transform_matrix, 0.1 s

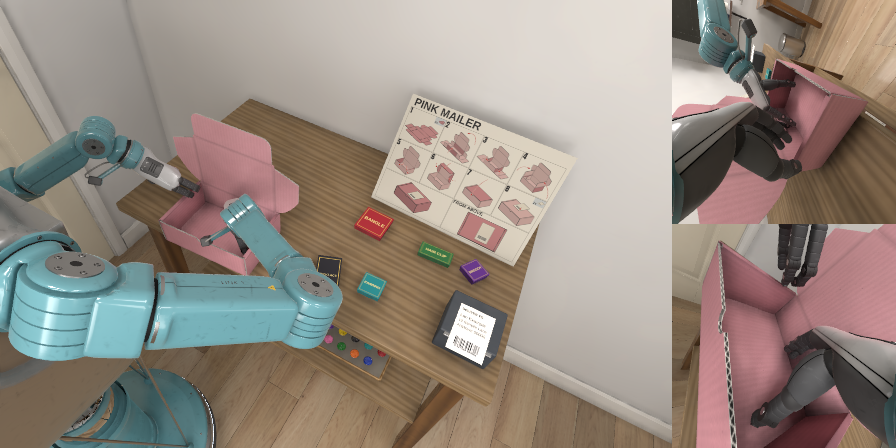R 477 -119 26, 10 0 -100, 67 74 6, 96, tips 18 -11 123, 21 106 124, 4 104 126. L 472 37 100, 53 2 -85, -4 100 0, 29, tips 15 -24 125, 21 -69 126, 4 -68 125. Base. Camera -13 -574 841, 60 24 -76, 46 -88 8
right matrix: -0.732 0.674 0.097 0.477 0.677 0.736 -0.002 -0.119 -0.072 0.064 -0.995 0.026; gripper: 0.096; thumb: 0.018 -0.011 0.123; index: 0.021 0.106 0.124; middle: 0.004 0.104 0.126
left matrix: -0.850 -0.041 0.525 0.472 -0.034 0.999 0.022 0.037 -0.526 0.001 -0.851 0.100; gripper: 0.029; thumb: 0.015 -0.024 0.125; index: 0.021 -0.069 0.126; middle: 0.004 -0.068 0.125
base: 0.000 0.000 0.000

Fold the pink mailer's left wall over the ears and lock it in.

right matrix: -0.732 0.675 0.096 0.498 0.678 0.735 -0.001 -0.118 -0.071 0.064 -0.995 0.026; thumb: 0.016 -0.012 0.123; middle: 0.004 0.106 0.125
left matrix: -0.863 -0.040 0.503 0.470 -0.034 0.999 0.020 0.037 -0.504 0.000 -0.864 0.108
